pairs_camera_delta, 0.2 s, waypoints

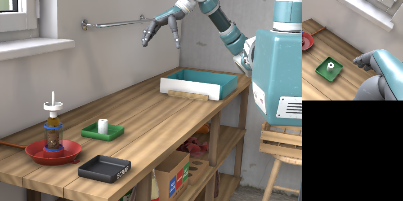R 35 -195 1512, -11 99 -3, -98 -10 18, 96, tips 15 -12 123, 21 106 124, 4 106 125, -13 107 122, -28 104 102. Base. Camera 502, 4 -97 -25

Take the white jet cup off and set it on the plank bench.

position x=-21 y=+13 z=-11 rotation rx=-4.8 ry=+1.6 rz=+0.9
